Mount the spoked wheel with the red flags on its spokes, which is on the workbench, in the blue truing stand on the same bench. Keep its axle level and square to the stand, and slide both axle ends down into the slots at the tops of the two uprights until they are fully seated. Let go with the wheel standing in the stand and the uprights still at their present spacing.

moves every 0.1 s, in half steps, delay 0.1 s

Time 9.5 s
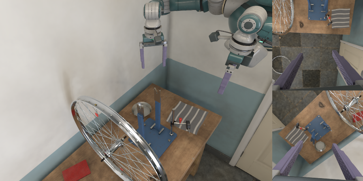C543 R509630426500600496400500493080e523584480 L568619379495600507554497584080e618573348

hold
R500506500 L500506500
R500520500e500518500 L500520500e500518500
R500536500e500536500 L500536500e500536500
R500550500e500548500 L500550500e500550500
R500554500e501548502 L500552500e500550500
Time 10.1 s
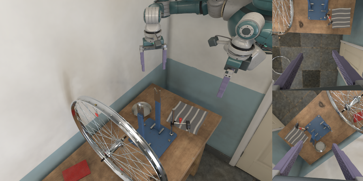C543 R509635426500600495400500493080e523588480 L568625379495600507554497584080e618577348

R500550500e501544502 L500550500e500546500
R500538500e500538500 L500540500e500538500
R500524500e499536498 L500526500e500532500
hold
L500500500
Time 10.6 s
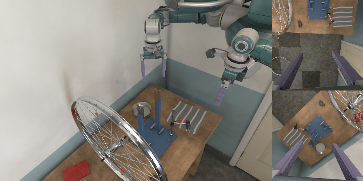C543 R509645426500600495400500493080e523598480 L568635379495600507554497584080e618588348

hold
hold
hold
R497500495497504497464 L499494512504500501500
R494498490493508496500 L500486527509502504500
R489498485487514493500 L498472551518504509500
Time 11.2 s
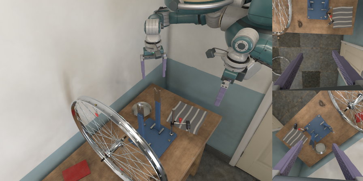C543 R509645425501600495400500494080e523599480 L568634379495600507554497584080e618588348

R486498480482518489500 L497462571526504513500
R483496475479522486500 L496452590532506514500
R482496471477524484500 L497450596535506515500
R481496470475526484500 L495450594535506515500
R481496470475526484500 L495454585532506514500
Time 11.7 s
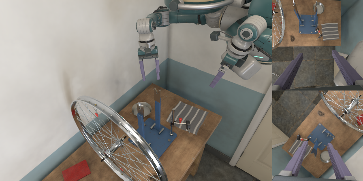C543 R506644420508597479401511509049e523599481 L568624398485594529558484580080e617589349

R480494472475526486500 L496464565524504510500
R480496472475526486500 L498476543515504506500
R478496472475528486500 L499488520508502502500
R478494472475526486500
R478494474475526486500
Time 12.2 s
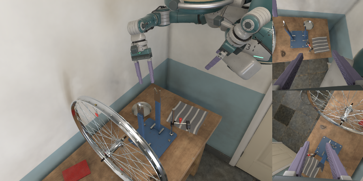C543 R501643413514589456408528527044e524600484 L567616412480586546562475574080e615590351

R478494474475526486500
R478494474475526486500
R477494476475526486500
R477494476477526486500
R477494478477526486500
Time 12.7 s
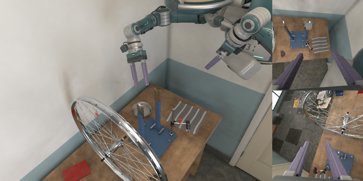C543 R495641406512575435420547538044e525600486 L567616412480586546562475574080e615590351

R477494478475526486500
R474494479475528486500
R475494477475528486500
R474492479475526486500
R476494480475526486500
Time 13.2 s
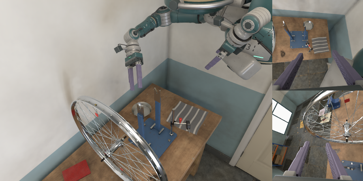C543 R489640401503558418438565543044e527601488 L567616412480586546562475574080e615590351

R474494479475526486500
R476494482477526486500
R473494483477526486500
R473494483475528486500
R473496483475528486500
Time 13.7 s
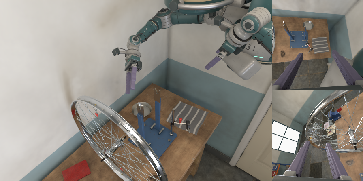C543 R482638396490540409456581540044e528604489 L567616412480586546562475574080e615590351

R475496486476526488500
R473494485476526488500
R473494485475528486500
R472494487475528486500
R474496489475526486500
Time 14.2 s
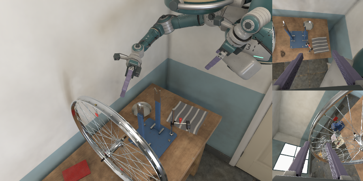C543 R476637392471522407475592529044e530612488 L567616412480586546562475574080e615590351

R472496489476526488500
R472496489476528488500
R474496489475528486500
R475498492477526486500
R477498492478522488500
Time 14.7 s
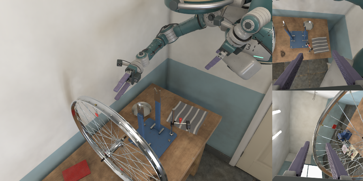C543 R469636389451507413492599512044e534624483 L567616412480586546562475574080e615590351

R483498496483518492500
R488500497489512493500
hold
hold
hold
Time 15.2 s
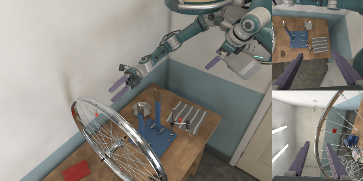C543 R465636388440500420500600500044e537631477 L567616412480586546562475574080e615590351

R496500493
R489500485
R478500472
R469500459500502500500
R456500446
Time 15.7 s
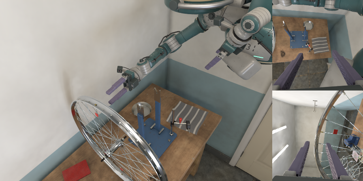C543 R462636384440500420500600500044e536631474 L567616412480586546562475574080e615590351

R451500439
R453500439
R463500450
R474502465
R483502477
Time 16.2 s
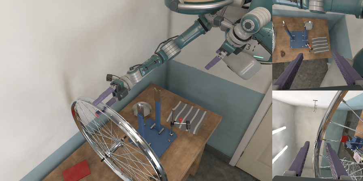C543 R451636370440500420500600500044e531627453 L567616412480586546562475574080e615590351

hold
hold
hold
R500500500500500500460
R500500500500500500460
R500500500500500500460
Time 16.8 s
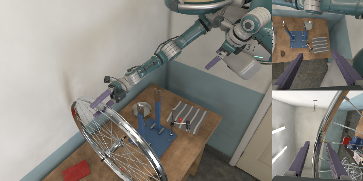C543 R450636368440500420500600500044e530624447 L567616412480586546562475574080e615590351

hold
R500500500500500500463
hold
hold
hold
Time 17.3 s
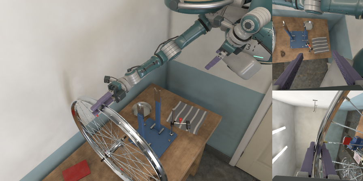C543 R450636368440500420500600500016e530624447 L567616412480586546562475574080e615590351

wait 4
R500498500 L500496500
R500488500e498486501 L500488500e500490500
R500474500e498472501 L500472500e500474500
R498452500e497456503 L500458500e500460498
R497432497e494448509 L498446500e500450500
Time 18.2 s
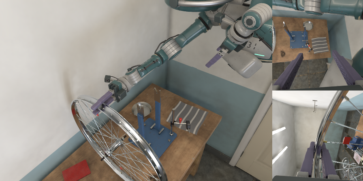C543 R450634368440501420501600500016e531622447 L567612412480586546562475574080e615587351

R497428497e494448509 L498444500e500448500
R500436498e497456503 L500454500e500456500
R500442500e500456502 L500456500e500456500
R498448500e500452502 L500456500e500456498
R496446499e498450501 L498452500e500454500
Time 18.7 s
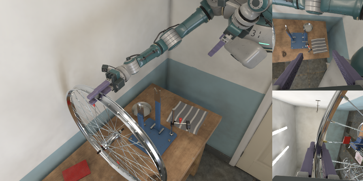C543 R450620368440500420500600500016e530611449 L567600412480586546562475574080e615575351

R498448500e498454500 L498456500e500456498
R498448500e500454500 L498456500e500456498
R499452498e500454500 L500456500e502456499
R499452498e498454501 L500456500e500458498
R498452500e500456498 L500460500e500460498
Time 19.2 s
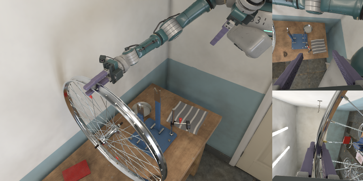C543 R450608368440501420501600501016e530599449 L567588412480586546562475574080e615564351

R498460501e504458491 L498468500e502466499
R498478500e504472491 L498482500e502478499
Re499488496
hold
hold
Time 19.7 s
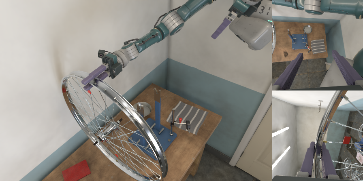C543 R450604368440501420501600501016e531591447 L567583412480586546562475574080e615557351

hold
L500498500
hold
R499490498
R500486498
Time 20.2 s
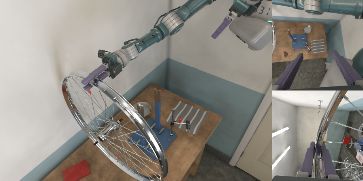C543 R450603368440501420501600500016e530591447 L567583412480586546562475574080e615557351

R503484497
R510484494
R519476488
R531470483498502501500
R543464476498504501500
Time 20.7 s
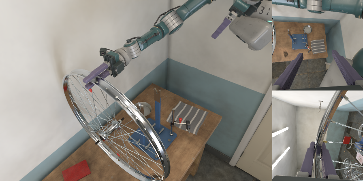C543 R453600367439501421501600501016e530592450 L567583412480586546562475574080e615557351

R557462471
R573462462496502499500
R584462459496504501500e517522498
R594462453496506501500e527532482
R598466454496506501500e530532470
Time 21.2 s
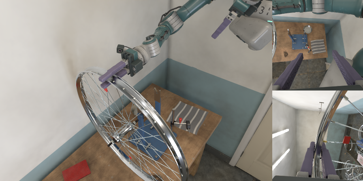C543 R469594359434502425501600501016e531594455 L567583412480586546562475574080e615557351

R602470453495506503500e537532460
R607476452497508503500e545532451
R608484455498510501500e553530443
R609494459498510500500e559528443
R608504465498510500500e567524446
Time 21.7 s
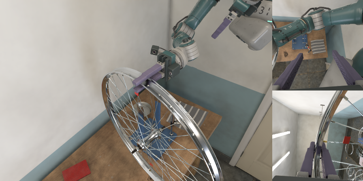C543 R495590348426501433500600501016e542603444 L567583412480586546562475574080e615557351

R606510471498512500500e570520449
R602516478498512500500e570514458
R596522487500512500500
R585526496500510500500
R573530506500510500500
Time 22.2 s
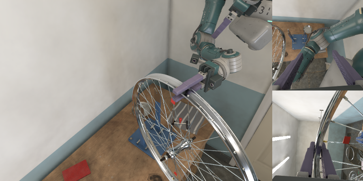C543 R521595343418500443500600499016e560607431 L567583412480586546562475574080e615557351

R558530516500508498500
R543528525
R530530538502502499500
R517530549
R503528565
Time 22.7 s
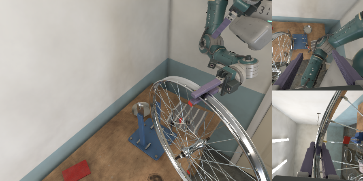C543 R534604349415501448501600500016e570611433 L567583412480586546562475574080e615557351

R494526575500500502500
R482524588500498502500
R471520594500496502500
R461516602500494502500e447498613
R454510604500494502500
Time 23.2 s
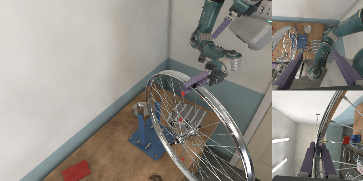C543 R531612370417501444501600500016e565616454 L567583412480586546562475574080e615557351

R449502605500492502500
R448496603500490502500
R444490603499490504500
R442486603499488504500
R438480600500488502500e429372586
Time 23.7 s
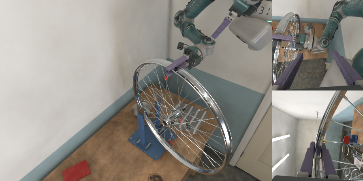C543 R519613396424501435501600500016e550605484 L567583412480586546562475574080e615557351

R440476594500488502500e430356559
R439474588500488502500
R441472580499488504500
R442474568501490502500
R446474559501492502500
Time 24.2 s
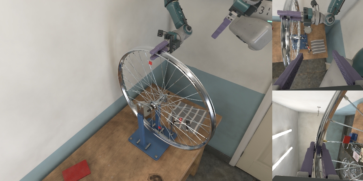C543 R506609418434500425501600500016e534570498 L567583412480586546562475574080e615557351

R452474546500494502500
R461476534497494503500
R468480521
R476484515500500502500
R485490509
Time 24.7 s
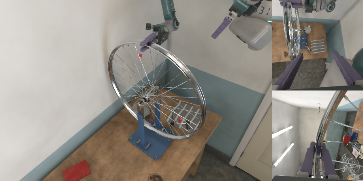C543 R497606427439500421500600500016e529554493 L567583412480586546562475574080e615557351

R490492506500500500500
hold
hold
hold
hold
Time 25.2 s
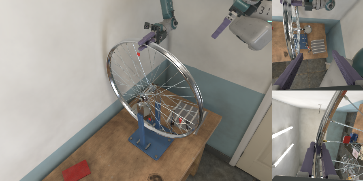C543 R495605428439500421500600500016e529552493 L567583412480586546562475574080e615557351

hold
hold
R498494500
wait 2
R500498498
R500502498
R503510497
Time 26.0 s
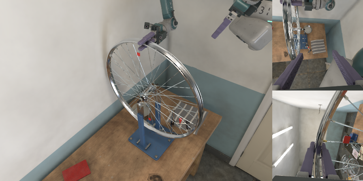C543 R495605428439500421500600500016e529552492 L567583412480586546562475574080e615557351

R505516497
R505522497
R505526497
R505526495
R505524495502500499500
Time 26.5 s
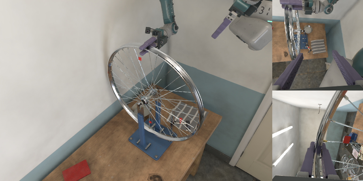C543 R497612427439499421499600499016e530560495 L567583412480586546562475574080e615557351

R508520492504500501500
R511520490503500503500
R510518492
R505516495500500498500
R500512498
